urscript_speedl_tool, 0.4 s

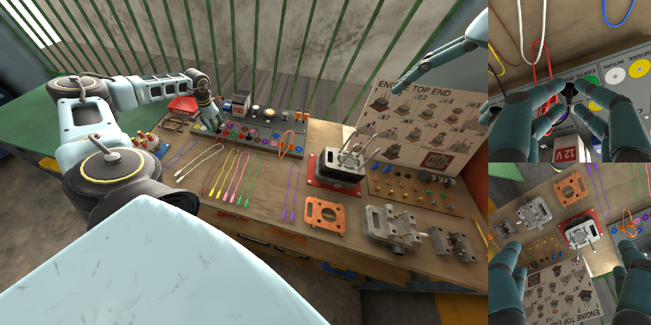R 355 172 272, 0 100 0, -74 0 68, 112, tips 19 -66 131, 19 66 131, -19 66 131, -19 -66 131. L -136 509 573, 10 99 12, -78 0 63, 10, tips 19 13 131, 19 -13 131, -19 -13 131, -19 13 131. Base. Head 43 54. Camera 1400, 0 81 59, 100 0 0

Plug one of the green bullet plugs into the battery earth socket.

speedl(in_tool([0.000, 0.000, 0.000, 0.00, 0.00, 0.00]), a=5) # right
rq_move(0) # right
set_thumb([0.000, 0.000, 0.000]) # right
set_index([0.000, 0.000, 0.000]) # right
set_middle([0.000, 0.000, 0.000]) # right
set_ring([0.000, 0.000, 0.000]) # right
speedl(in_tool([0.045, -0.128, -0.108, 0.00, 0.46, -0.14]), a=5) # left
rq_move(233) # left
set_thumb([0.000, 0.000, 0.000]) # left
set_index([0.000, 0.000, 0.000]) # left
set_middle([0.000, 0.000, 0.000]) # left
set_ring([0.000, 0.000, 0.000]) # left
set_base([0.000, 0.000, 0.000])
set_head([0.00, 0.00])
